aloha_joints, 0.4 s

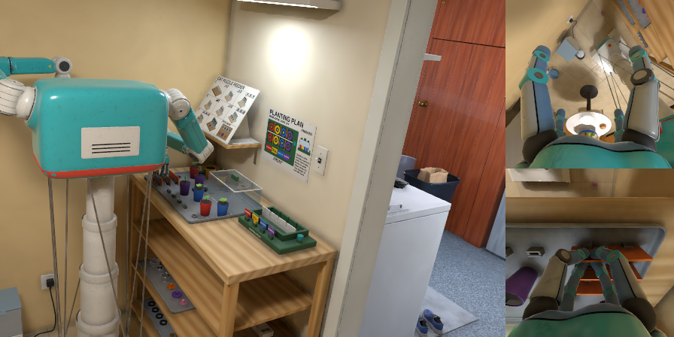R joints 17 39 -18 87 42 -92 61, 420 -400 49, 0 0 -100, 71 -70 0, 8, tips 0 -10 123, 10 0 124, 0 11 123, -11 0 124. L joints 92 34 -71 97 -83 92 -8, 415 51 365, 0 0 -100, 0 -100 0, 126, tips 0 73 123, 73 0 123, 0 -73 123, -73 0 123. Torso joints 667. Base. Camera -1573 418 872, 78 -54 -32, -53 -84 12
[1.606, 0.595, -1.234, 1.697, -1.443, 1.612, -0.139, 1.00, 0.000, 0.073, 0.123, 0.073, 0.000, 0.123, 0.000, -0.073, 0.123, -0.073, 0.000, 0.123, 0.294, 0.677, -0.316, 1.510, 0.733, -1.600, 1.070, 0.07, 0.000, -0.010, 0.123, 0.010, 0.000, 0.124, 0.000, 0.011, 0.123, -0.011, 0.000, 0.124, 0.667, 0.000, 0.000, 0.000]

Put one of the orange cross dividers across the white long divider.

[1.606, 0.595, -1.234, 1.699, -1.443, 1.612, -0.138, 1.00, 0.000, 0.073, 0.123, 0.073, 0.000, 0.123, 0.000, -0.073, 0.123, -0.073, 0.000, 0.123, 0.184, 0.768, -0.195, 1.801, 0.810, -1.771, 1.212, 0.00, 0.000, 0.012, 0.108, -0.019, 0.000, 0.100, 0.000, -0.020, 0.100, 0.020, 0.000, 0.099, 0.667, 0.000, 0.000, 0.000]
